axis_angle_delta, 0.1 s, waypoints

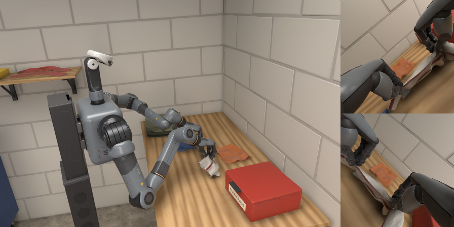R 542 -161 110, 21 0 -98, 98 0 21, 0, tips 17 36 124, 24 51 125, 6 51 126, -13 47 121. L 572 -3 110, 18 -10 -98, -89 40 -21, 0, tips 16 -34 124, 24 -49 124, 6 -48 125, -13 -48 121. Base. Camera -120 -1192 844, 38 85 -37, 90 -43 -6

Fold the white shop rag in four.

right position: -2.6 0.5 -2.3; rotation: 0.07 1.00 0.00 3.4; thumb: 0.6 4.2 -2.3; index: -0.2 -2.6 -1.4; middle: 0.0 -1.5 -0.8; ring: 0.0 0.0 0.0
left position: -2.6 0.5 -2.3; rotation: -0.17 -0.97 0.19 1.0; thumb: 0.7 -4.3 -2.4; index: -0.2 2.4 -1.3; middle: 0.0 1.3 -0.7; ring: 0.0 0.0 0.0
base: 0.0 0.0 0.0
